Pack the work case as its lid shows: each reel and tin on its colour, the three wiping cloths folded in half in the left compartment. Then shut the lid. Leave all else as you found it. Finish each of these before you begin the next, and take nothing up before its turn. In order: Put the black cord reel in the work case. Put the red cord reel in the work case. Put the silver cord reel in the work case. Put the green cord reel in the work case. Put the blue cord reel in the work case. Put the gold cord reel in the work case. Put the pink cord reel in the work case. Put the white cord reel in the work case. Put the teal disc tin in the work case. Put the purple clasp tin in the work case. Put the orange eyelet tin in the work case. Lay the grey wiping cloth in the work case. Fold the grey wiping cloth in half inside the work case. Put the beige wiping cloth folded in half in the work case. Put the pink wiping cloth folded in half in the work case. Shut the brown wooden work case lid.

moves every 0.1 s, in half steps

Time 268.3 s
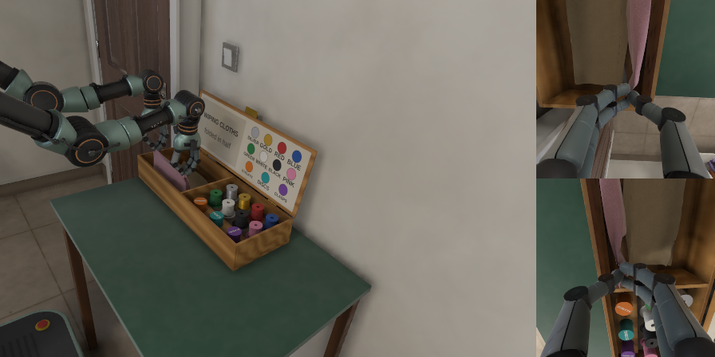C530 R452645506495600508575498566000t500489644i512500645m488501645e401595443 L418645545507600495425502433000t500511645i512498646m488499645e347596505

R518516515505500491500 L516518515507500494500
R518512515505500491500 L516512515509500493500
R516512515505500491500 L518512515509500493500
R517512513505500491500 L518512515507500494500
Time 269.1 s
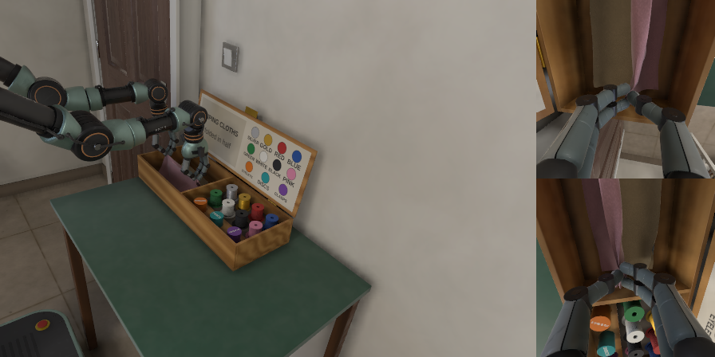C530 R460652514507599515574485566000t500489644i512500645m488501645e404592444 L426652552516599506426515434000t500511645i512498646m488499645e348593507

R513512511508500490500 L515512510507500492500
R513514511505500491500 L513512511507500492500
R513514511505500491500 L511514511509500493500
R512512509506500489500 L511514511509500493500
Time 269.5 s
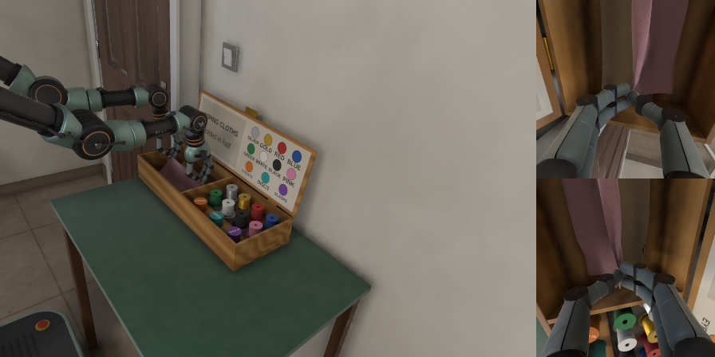C530 R463655516513597519573478565000t500489644i512500645m488501645e404591444 L429655554520597510427522435000t500511645i512498646m488499645e349593507

R510514508505500491500 L512514509507500492500
R508512507507500492500 L508512507507500492500
R509510505507500492500 L506512507507500494500
R507514505505500493500 L506512507507500494500
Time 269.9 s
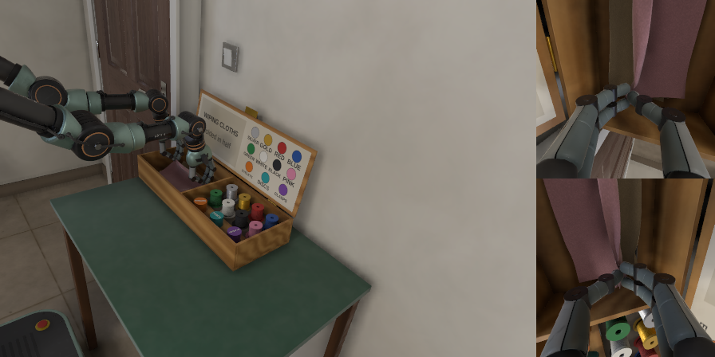C530 R466659519519595524571470564000t500489644i512500645m488501645e404592444 L432659557525595516429530437000t500511645i512498646m488499645e349593507

R507512505505500493500 L508510507507500494500
R507510505505500493500 L504512506507500494500
R505512504505500493500 L504510506507500494500
R505510504505500493500 L503512503505500493500
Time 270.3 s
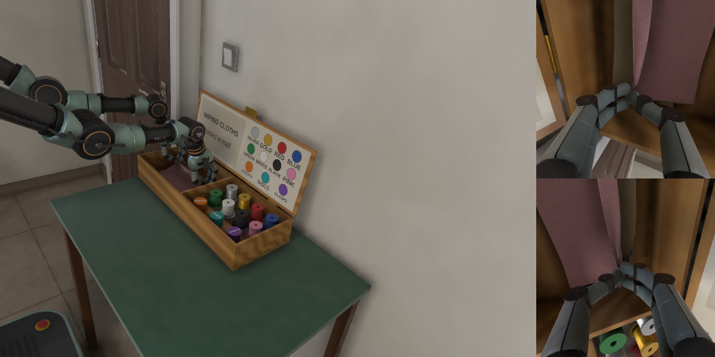C530 R468662521523594527570465562000t500488644i512500645m488501645e405591444 L434662559529593520430535438000t500511645i512498646m488499645e349593508

R504510501505502493500 L505510504505500493500
R505510504505502493500 L505512504506500496500
R505512504505500493500 L505510504506500496500
R505508504505500493500 L503508503506500496500
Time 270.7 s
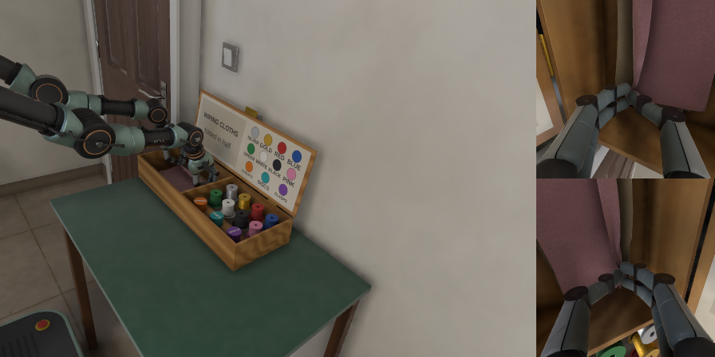C530 R470665522528591530568459561000t500488644i512500645m488501645e405590445 L436665560533591524431540440000t500511645i512498646m488499645e349592508

R504506501504500495500 L503506503504500495500
L500502500503500497500
hold
L497496497501500498500
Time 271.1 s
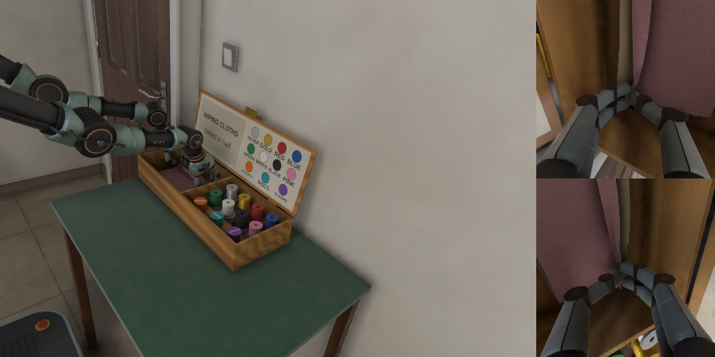C530 R471667523530590532567456560000t500488644i512500645m488501645e406590445 L437667561535590527432544441000t500511645i512498646m488499645e349592508

hold
hold
R497498497 L496498499
hold
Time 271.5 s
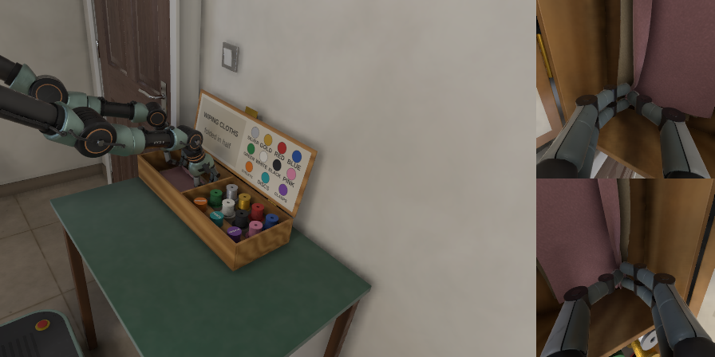C530 R471667523530590532567456560000t500488644i512500645m488501645e406590445 L437667561535590527433544441000t500511645i512498646m488499645e349592508

Rt500511495i500492496m500493496 Lt500488494i500510495m500507496
R499494497501500498500t500503498i500503499m500504499 L498494499t500497497i500499498m500497499
R501494498t500494501i500515501m500515501 L499494502t500507500i500487500m500485501
R500494500503500499500t500490501i500519501m500518501 L501494503503500499500t500511501i500482500m500482502
